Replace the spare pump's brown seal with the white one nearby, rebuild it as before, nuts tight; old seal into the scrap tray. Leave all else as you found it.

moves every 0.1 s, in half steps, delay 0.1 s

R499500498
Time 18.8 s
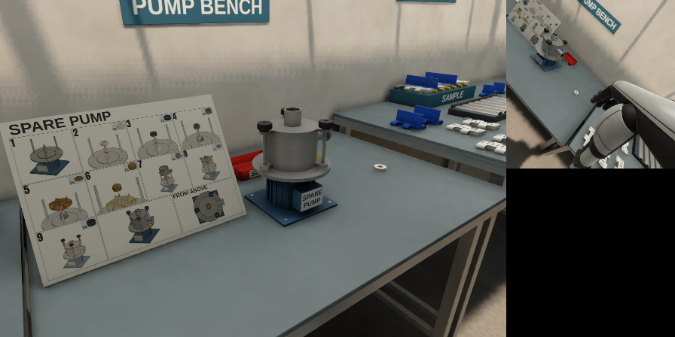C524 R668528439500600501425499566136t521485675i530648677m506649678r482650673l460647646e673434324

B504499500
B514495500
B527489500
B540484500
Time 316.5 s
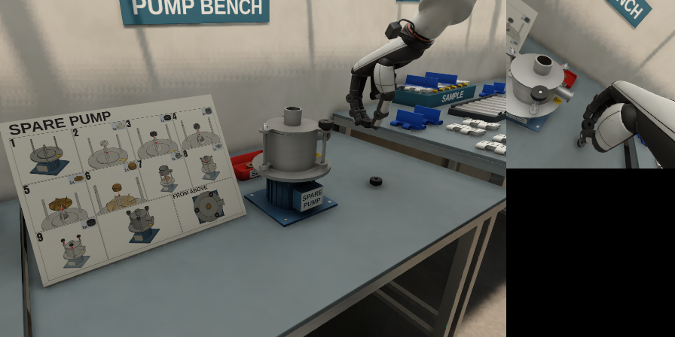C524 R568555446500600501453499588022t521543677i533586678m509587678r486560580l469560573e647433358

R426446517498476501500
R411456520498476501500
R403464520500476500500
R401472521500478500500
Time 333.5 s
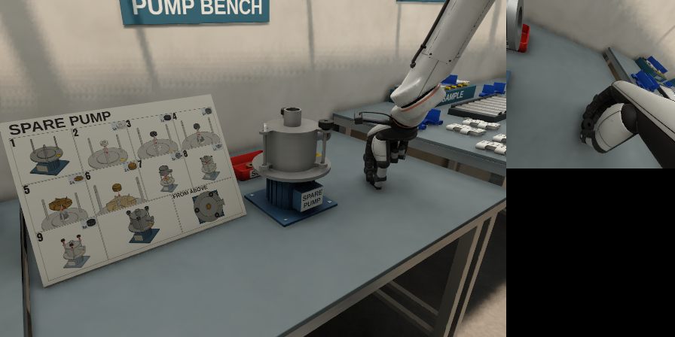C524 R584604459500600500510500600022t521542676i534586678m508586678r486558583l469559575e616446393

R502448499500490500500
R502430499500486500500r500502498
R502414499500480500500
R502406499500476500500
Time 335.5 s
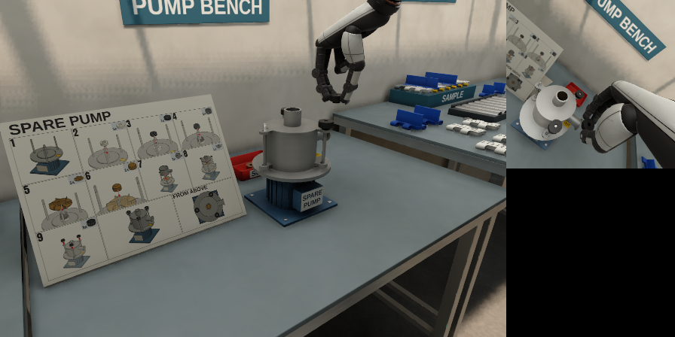C524 R545540442501600501436500577022t521542676i534586678m508586678r485561579l469560572e643433361

R401478458499476503500
R402480457499476503500
R402482460497474504500
R404494461496472502500
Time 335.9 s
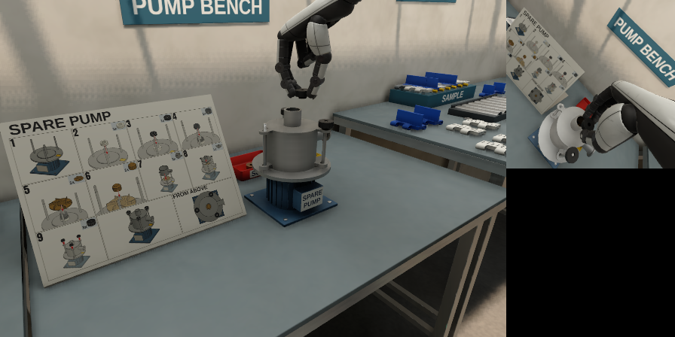C524 R524536434501600501423500564022t521542676i534586678m508586678r485561579l469560572e635434366

R415514464498470501500
R440534474499472503500
R473552487497478504500t500517495
R496552496497486504500
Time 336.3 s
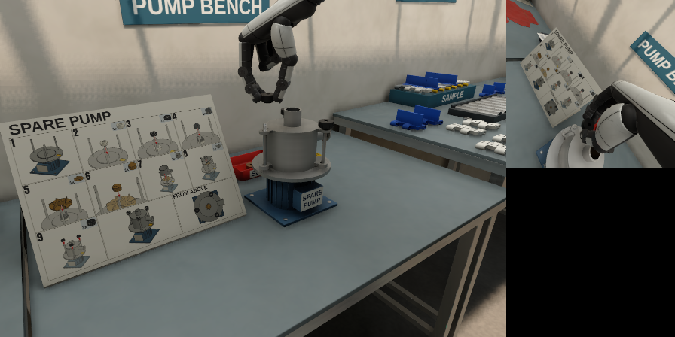C524 R506538426502600501411501546022t521542676i534586678m508586678r485561579l469560572e624437371

R504540500499492503500
R503520501499496503500
R502508499499498503500
hold
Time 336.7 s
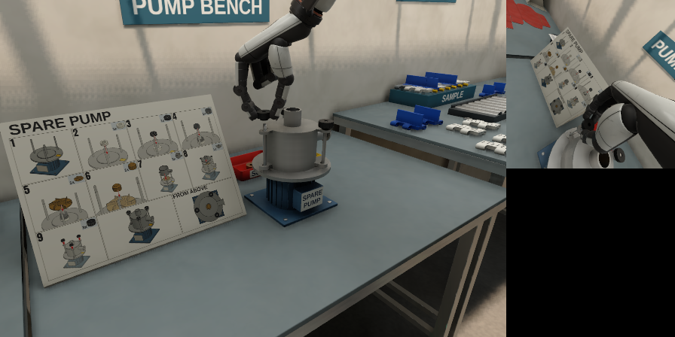C524 R505546426501600500408501539022t520543676i534585678m508586678r485561579l469560572e620439373

hold
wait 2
R504498500
hold
R504498498
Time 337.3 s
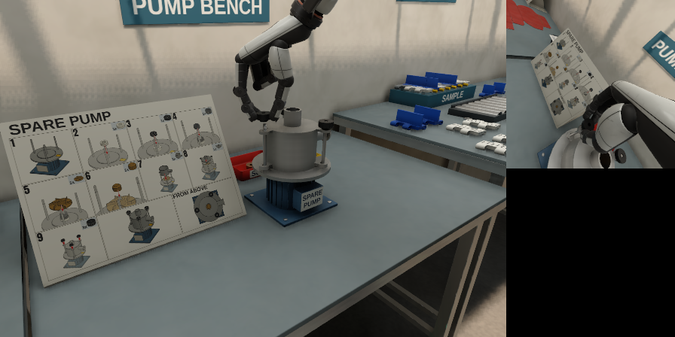C524 R505547426500600500408500539022t520543676i534585678m508586678r485561579l469560572e620439373

hold
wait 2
R503504501
R503512501
R503518501
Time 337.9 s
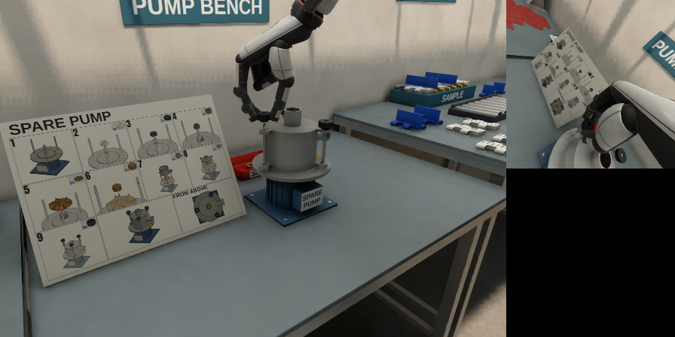C524 R505547426500600500408500539022t520543676i534585678m508586678r485561579l469560572e620439373

R503520501
R504520500
R502520499t502518495
R502508499
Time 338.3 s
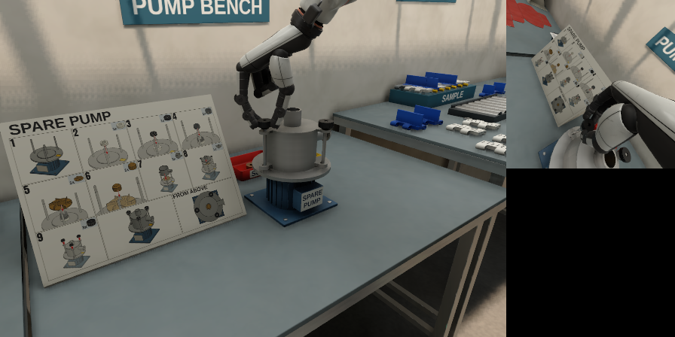C524 R506551426500600500408500539022t520542676i534584678m508586678r485561579l469560572e619439374

hold
hold
R504506498499514498500
R504506498499526498500
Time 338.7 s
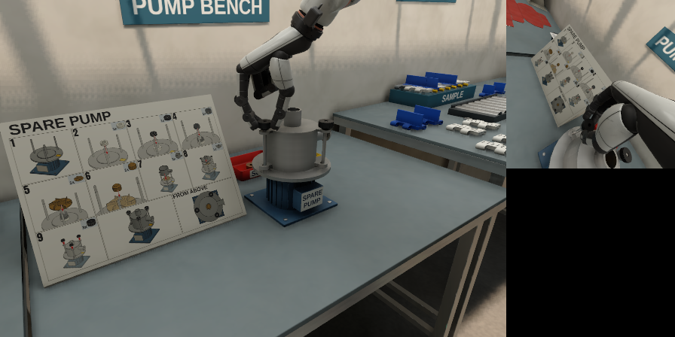C524 R505551426500600500408500540022t520542676i534584677m508585678r485561579l469560572e619439374

R504508498500532500500
R504506498500532500500
R502506499502532499500t504519496
R502506499501532497500
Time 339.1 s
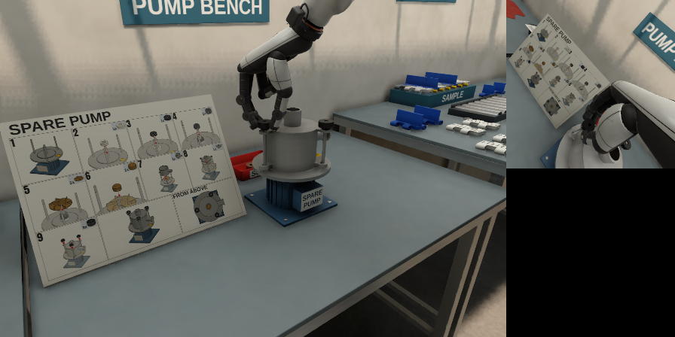C524 R505552426499600500420500560022t519542676i534584677m508586678r485561579l469560572e619439372

R502506499501536497500
R502506499502548499500
R503506501502558499500
R502506499502560499500t504517496m500492497
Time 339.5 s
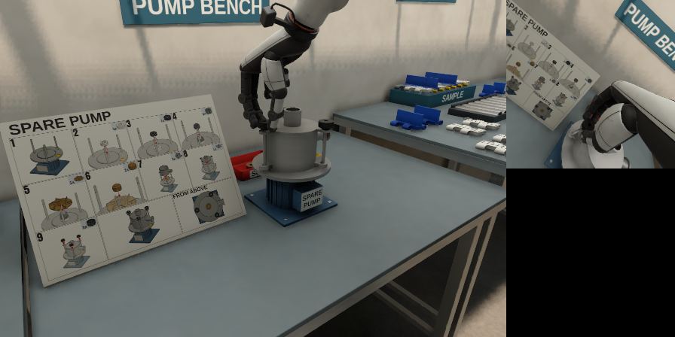C524 R505552426499600500442500581022t520542677i534584677m508586678r485561579l469560572e616440370

R502502499502544499500t502508498i499497499m500496499
R502498499t500499500i500499500m500499500
R502498499t500499500i500501500m500501500
R502498499t500498500i500502500m500501500
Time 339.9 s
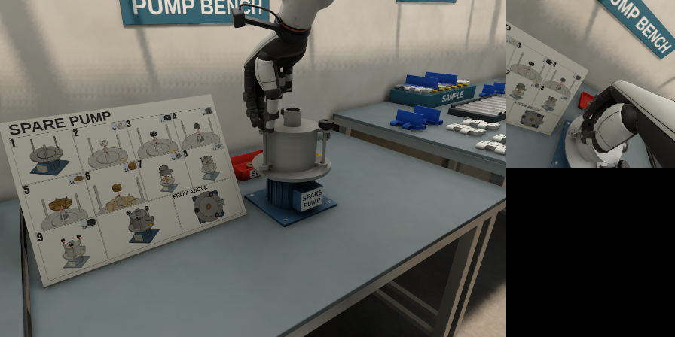C524 R505551426500600500464500593024t519541677i534585678m509587678r485561579l469560572e611442369

Rt500498500i500502500m500502500
Rt500496500i500504500m500504500
Rt501492500i500511500m500512499r500498506l501497504
Rt502492500i500513500m500514499r500498505l500498504
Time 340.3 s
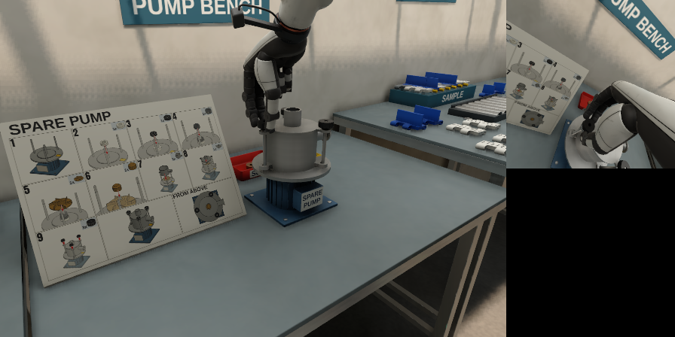C524 R505552426500600500464500593031t519537677i534589678m509591678r485561579l469560572e611442369

Rt502495500m500509500r500497509l501497508
Rt501499500r500500506l501499504
Rr500500505l501500502
Rr500500503l501500502
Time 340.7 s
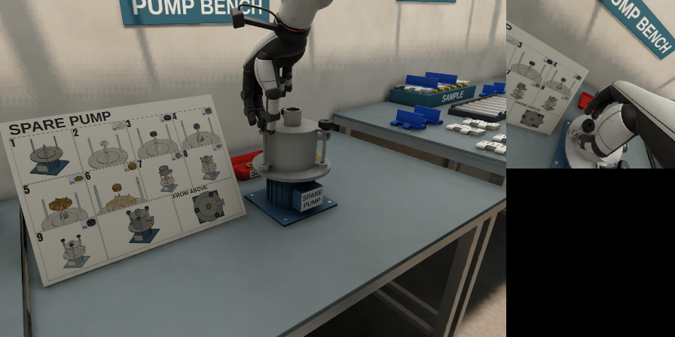C524 R505552426500600500464500593048t521531677i534600678m509602678r486559589l469556580e611442369

R500498509r500500503
R496498522l500500502
R481500525r500499502l500500503
R464500518
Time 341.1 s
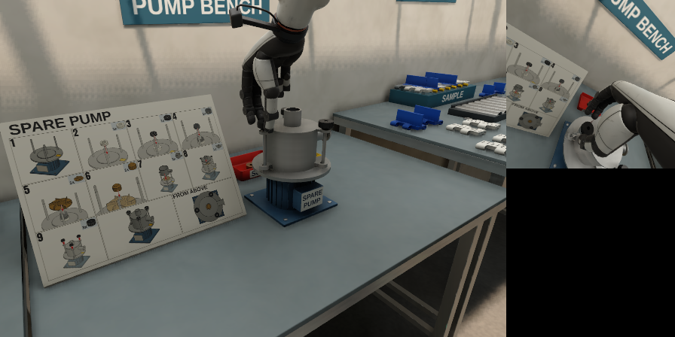C524 R504552428500600500464500593050t521530677i534601678m509602678r486559592l469556582e610442370

R462498523r500499501
R474498538t502509499r500499501l501499501
R499498547t500510498
R523498546t498510498
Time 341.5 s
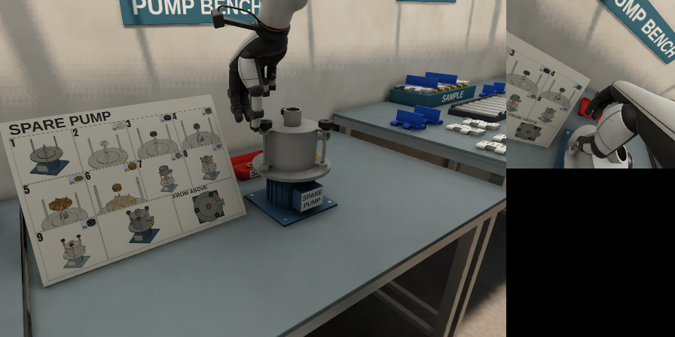C524 R497552434501600500464500593052t525528677i534601678m509602678r486557594l470556584e604446373

R541498529t494507499
R550498506t492502500
R546500479t493497501
R532500462t495493501
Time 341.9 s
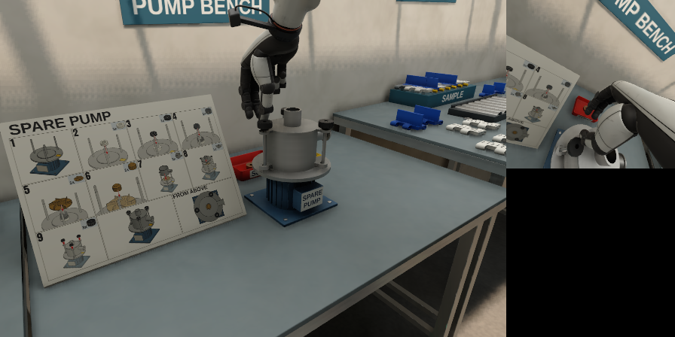C524 R505551439500600500464500593038t522542675i534601678m509602678r486557594l470555585e608444375

R508500453t498490502
R484502454t501488502
R464500469t507488502
R452500488t512494501
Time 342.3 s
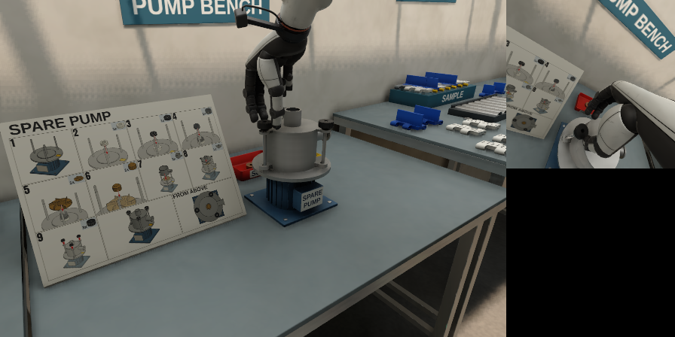C524 R506552431500600500464500593050t510530676i534601678m509602678r486557594l470555585e611442371

R456500515t513501501
R471498537t510507500
R498498546t505510499
R521498546t501511499
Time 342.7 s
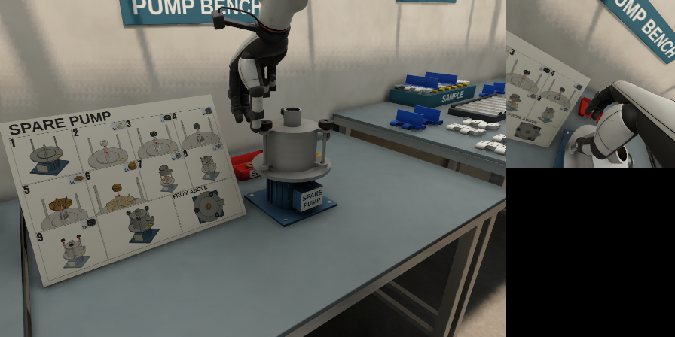C524 R497552434501600500464500593056t526524677i534601678m509602678r486557594l470555585e604446373

R541496529t497510499
R553498507t492505500
R546500481t490499500
R534502461t490493501
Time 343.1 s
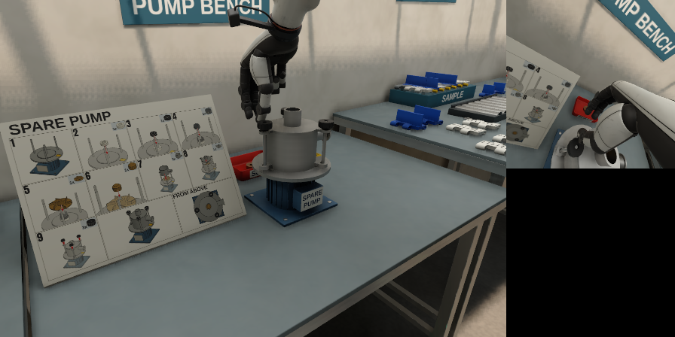C524 R505551439500600500464500593037t527543675i534601678m509602678r486557594l470555585e608444375

R510502453t494488502
R485502452t499484503
R463502467t505484503
R451502487t511490502
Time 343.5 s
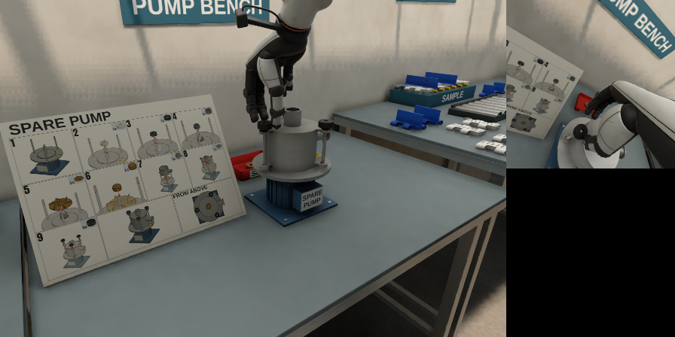C524 R506552431500600500464500593049t509530676i534601678m509602678r486557594l470555585e611442371

R456500515t513499501
R471498537t510506500
R498498546t506509499
R522498545t502511499
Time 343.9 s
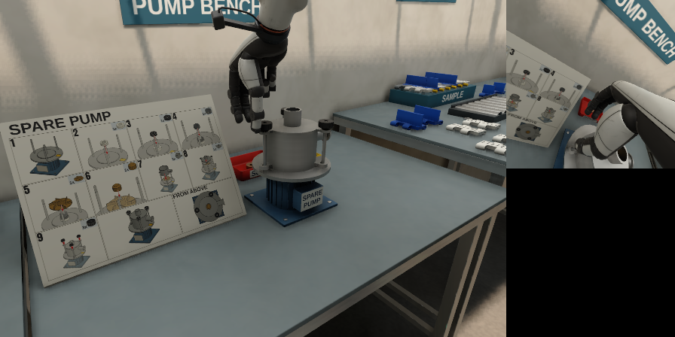C524 R497552434501600500464500593058t526522678i534601678m509602678r486557594l470555585e604446373

R541496529t497510499
R551498508t492506499
R549500482t489500500
R537502462t489493501
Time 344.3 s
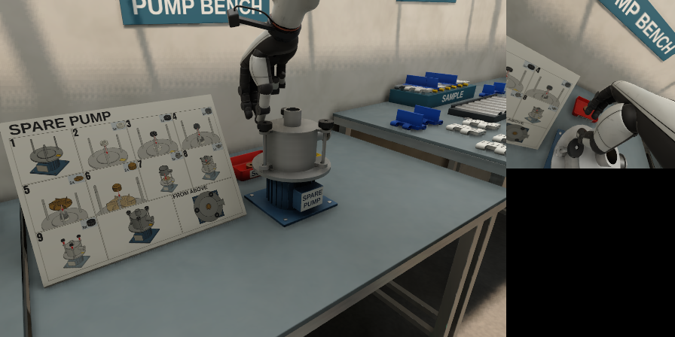C524 R504551439499600500464500593038t529542675i534601678m509602678r486557594l470555585e607444375

R511502450t491488502
R485504447t497484503
R462502463t503484503
R448502486t510488503
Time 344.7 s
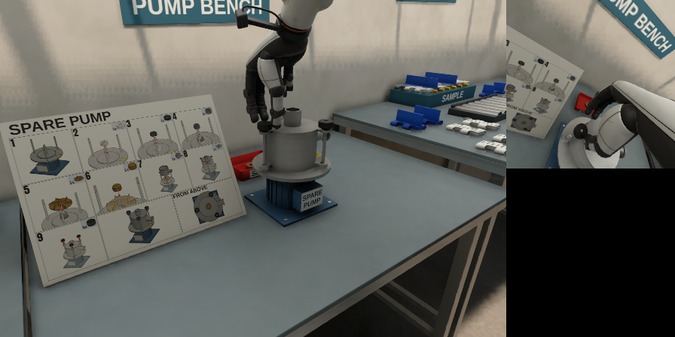C524 R506552431500600500464500593047t509532675i534601678m509602678r486557594l470555585e611442371

R452498515t513497501
R467498541t510505500
R496498551t506507499
R524498548t502508499
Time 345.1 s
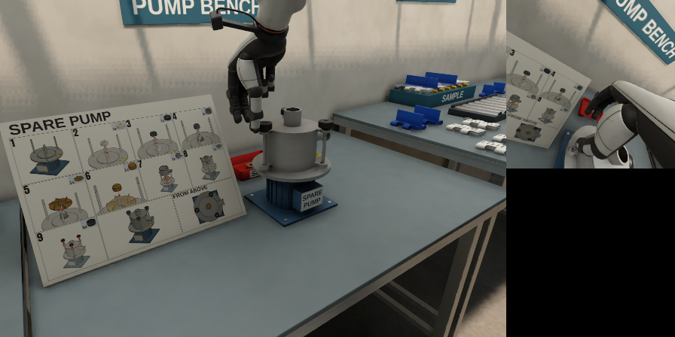C524 R496552434501600500464500593056t524524677i534601678m509602678r486557594l470555585e603446373

R547496530t498508499
R560498508t493505500
R554500478t491499500
R538502456t491493501
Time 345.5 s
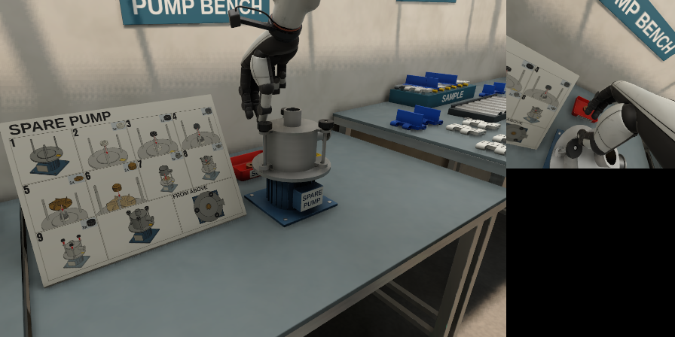C524 R505552440500600500464500593040t526539675i534601678m509602678r486557594l470555585e608444375

R511502445t495489502
R482502446t499487502
R479500454t504490502
R492498462t508494501
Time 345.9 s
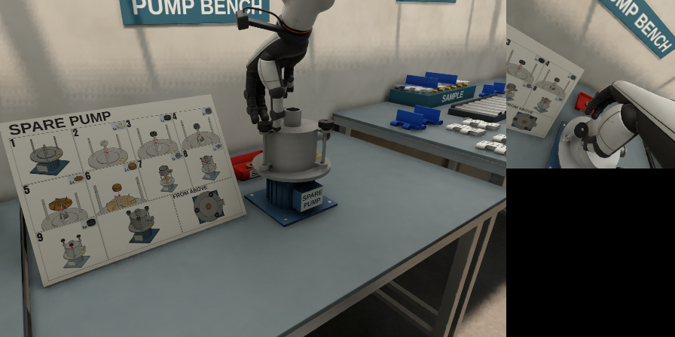C524 R506552430500600500464500593050t514530676i534601678m509602678r486557594l470555585e611442371

R504498478t505499500
R507498492t502503500
R504498500t501504500
Rt500504500
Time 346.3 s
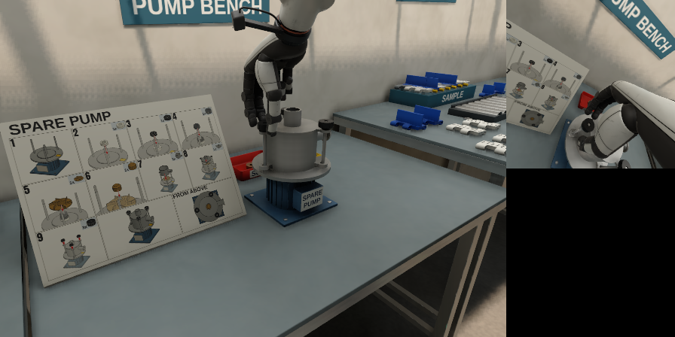C524 R506552426500600500464500593051t521529677i534601678m509602678r486557594l470555585e611442369

Rm500498500
R503498501500478500500t500506500i500496501m500495500
R504498498498448501500i500496500
R506498499498438501500t500504499i500499499m500498499
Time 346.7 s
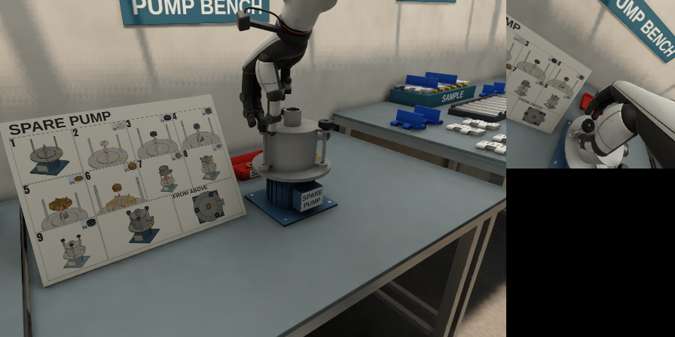C524 R505552426500600500453500588043t522534677i534599678m509598678r486557594l470555585e612441370

R504496500498448501500i500498500m500499500
R503496501498460501500i500499500
R502498499499466503500
R504498500499466503500t500500501
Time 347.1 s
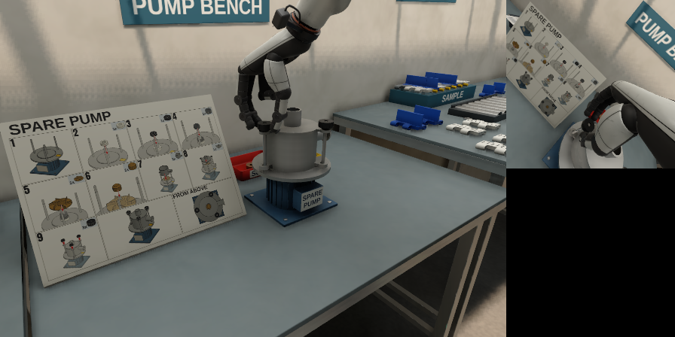C524 R506552426501600500425501566039t522537676i534596678m509597678r486557594l470555585e617439371

R504498500498466501500
R503496501498468501500
R502498499498470501500
R502498499498470501500
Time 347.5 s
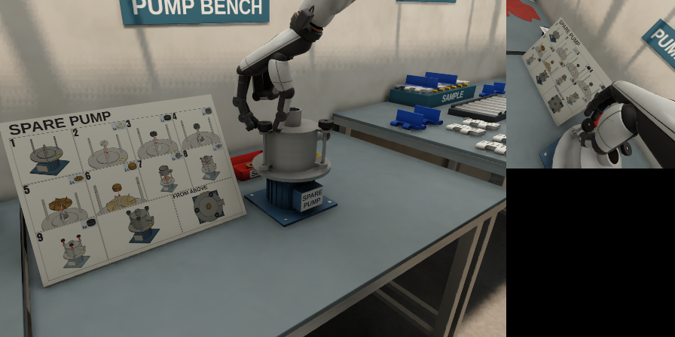C524 R506552426501600500411500545039t522536677i534596678m509597678r486557594l470555585e618439373

R502498499498468501500
R502498499499468503500
R504498498498466501500
R504498500498460501500
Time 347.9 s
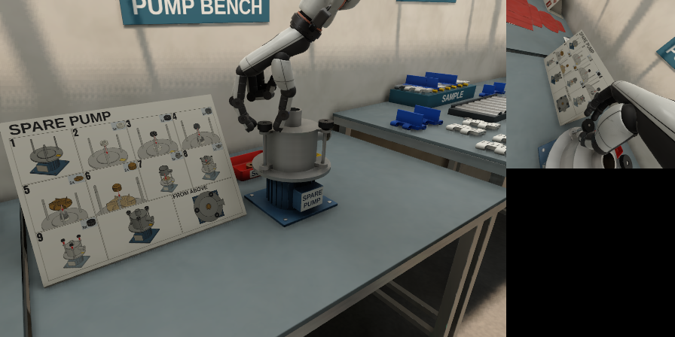C524 R506552426501600501403500523038t522537677i534596678m509597678r486557594l470555585e618440375

R502498499496456502500t499500499
R502498499496454502500
R503498501496444502500
R503498501498430501500
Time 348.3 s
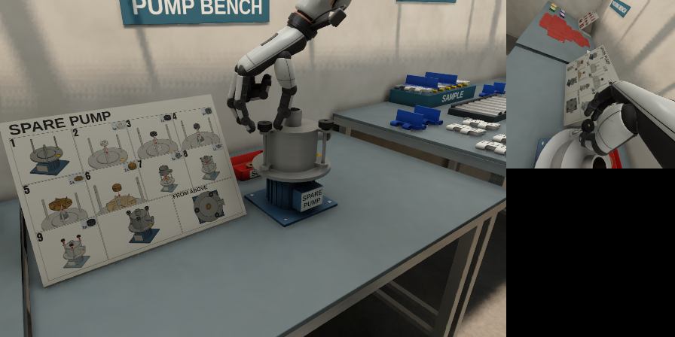C524 R506552426500600501401500489038t521537676i534596678m509597678r486557594l470555585e615442380

R503498501498438501500
R502500499497468499500
hold
hold
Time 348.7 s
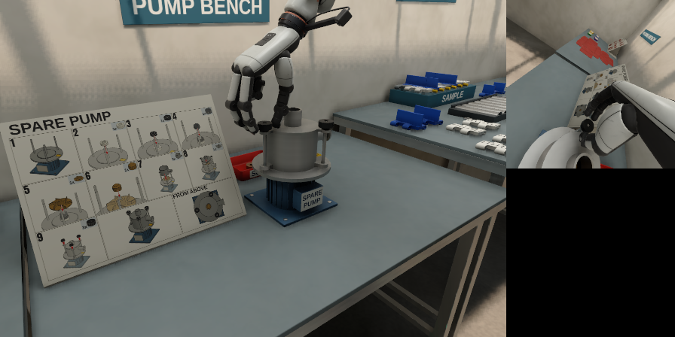C524 R506552426500600501410500456038t521537676i534596678m509597678r486557594l470555585e609447387

R504498500498500501500t500504500i500496500m500495499
Rt500509500i500490500m500489499
Rt500510500i500489500m500488500
Rt500502500i500497500m500495500
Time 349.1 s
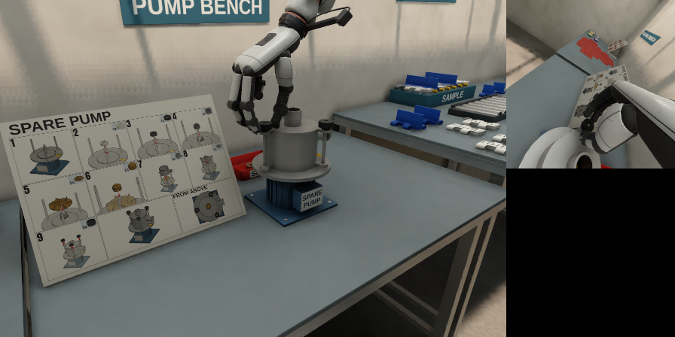C524 R506552426500600500410500456028t521541676i534590678m509589677r486557594l470555585e609447388

Rt501505498i499501499m500502499r500500499l500500499
Rt502517494i498496497m500497496r500500496l501501497
Rt502522493i498493497m500494496l501501496
Rt502521494i499493498m500493497r500500496l501501496
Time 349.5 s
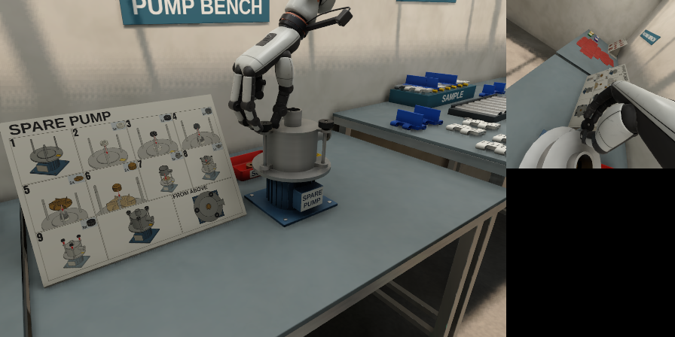C524 R506552426500600500410500456023t521543676i533587677m509588676r486557592l470556583e609447388

Rt502523493i499491497m500492497r500500496l501501496
Rt503526492i499490497m499491496r500500496
Rr500501496l500501497
Rt503528491i498488497m499489496r500501496l500501497
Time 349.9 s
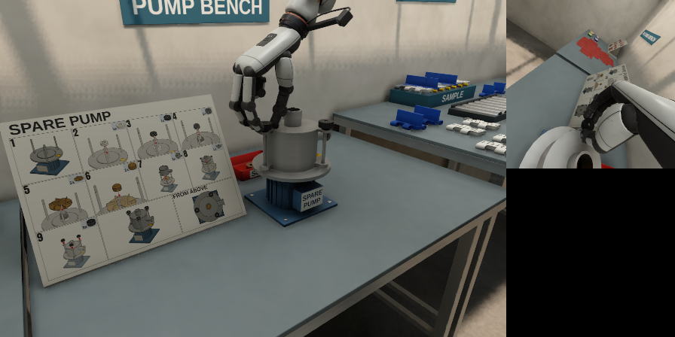C524 R506552426500600500410500456022t521544676i533587677m508587676r486557587l470557578e609447388

Rr500501496l500501497
R498496496500514500500r500501496l500501497
R498496496500542500500
R499498498500564500500r499501497l500501498
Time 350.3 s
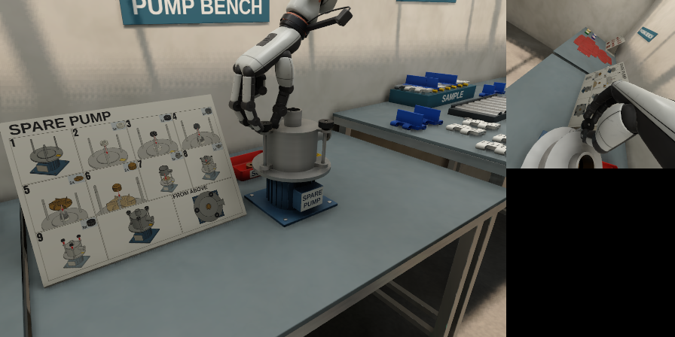C524 R506552426500600500407500463021t520543676i533586677m508587676r486558582l469558574e610447387

R499498498503566501500
R499498498503552501500r499502498
R501498497503542501500
R500498500503538501500t508529491r500502499
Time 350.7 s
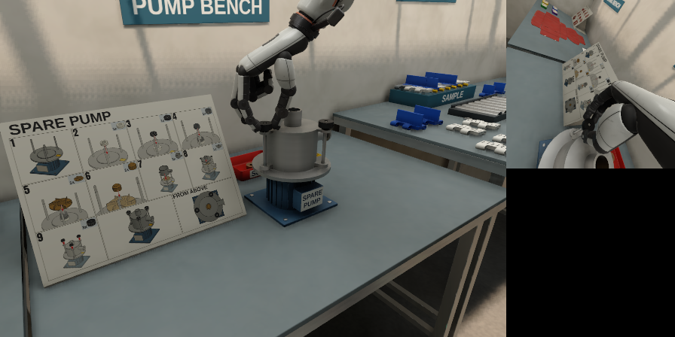C524 R506552426500600499400500504021t518544676i533585677m508587676r486559580l469559573e616442380

R500498500502538499500
R500498500502538499500
R502498499503536501500
R502498499504534500500t510528490m500488495
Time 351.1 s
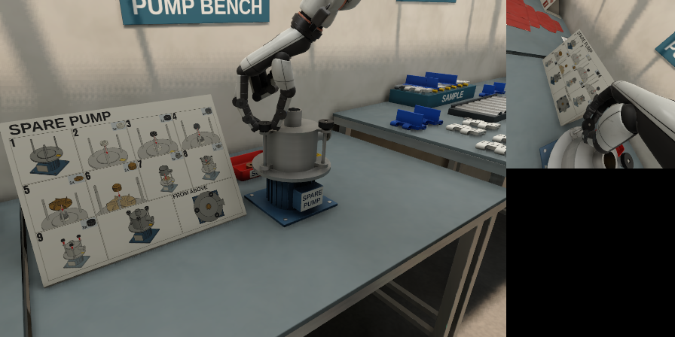C524 R506552426500600499405500531021t517544676i533585677m508588677r486560579l469559573e618440376

R501498502502532499500
R501498502502532499500
R501498502502534499500
R503498501502534499500t511528491m499487495
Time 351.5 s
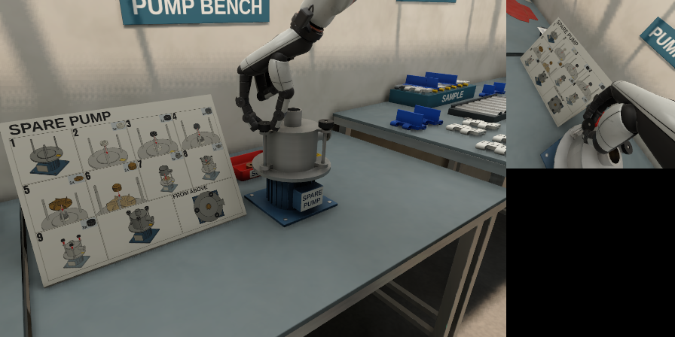C524 R506552425500600499415500552021t517544675i533585677m509588677r486560579l469559573e619439373

R503498501502534499500
R501496502502526499500t513528491
R502496504502514499500
hold
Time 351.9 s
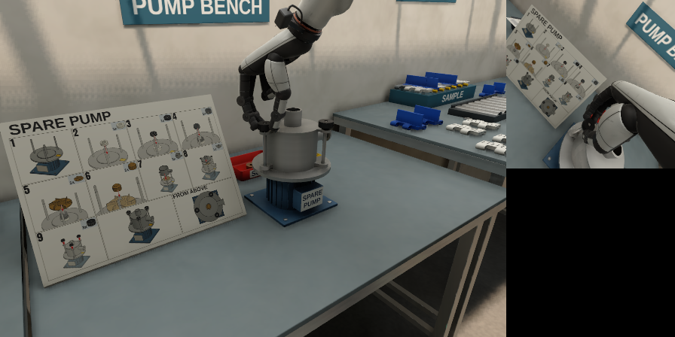C524 R506552425500600500427500568022t516544675i533585677m509588677r486560579l469559573e618439371

hold
Rt511522494i498492497m500490496
Rt504507498i499497499m500496499
Rt500499500i500501500m500501500
R503498501t500499500i500502500
Rt501499500i500502500m500502500
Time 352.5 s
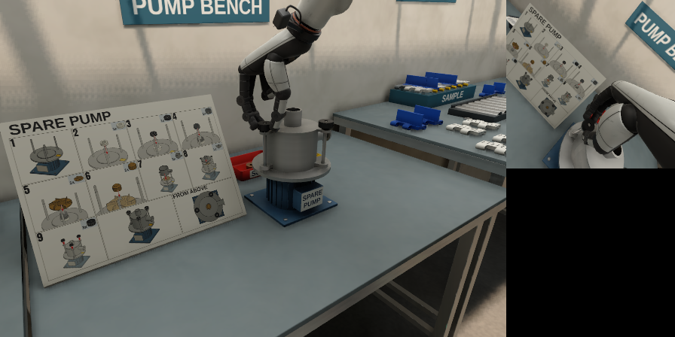C524 R506552426500600500427500568025t516542676i534586677m509589677r486560579l469559573e617439371

Rt501499500i500502500m500503500
Rt502496500i500506500m500506500r500499502l500499502
Rt504495500i500508500m500504500r500496504l500500504
Rt504496501i500507501m500503501r500498509l500498504
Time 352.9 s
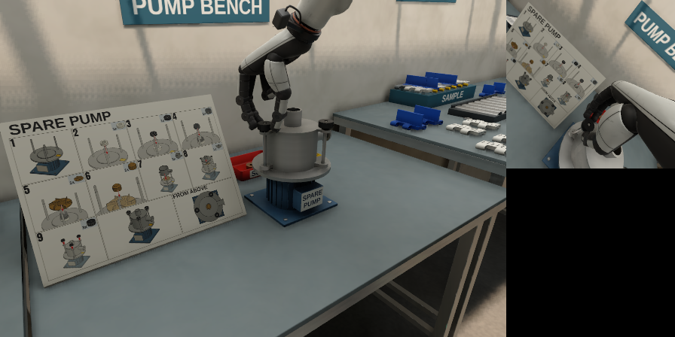C524 R506552426500600500427500569032t517539676i534591677m509594677r486560580l469559573e617439371

Rt503499501r500499506l501497508
Rr500500504l501498506
Rr500500503l500500504
Rt501500500r500500503l501500503
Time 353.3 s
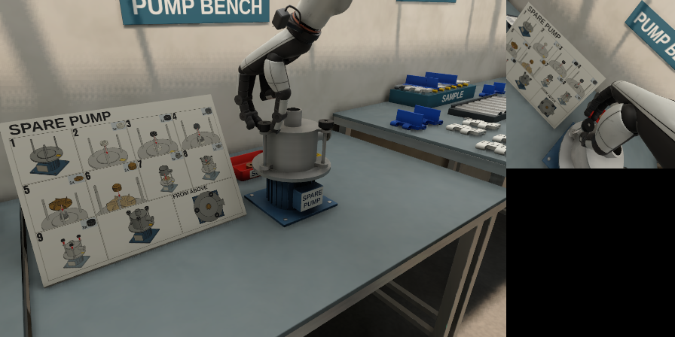C524 R506552426500600500427500569038t520537677i534596678m509596678r486558588l469556581e617439371

Rr500500503
Rr500500503
R503496501r500500503l501500501
R503488501
R503476501
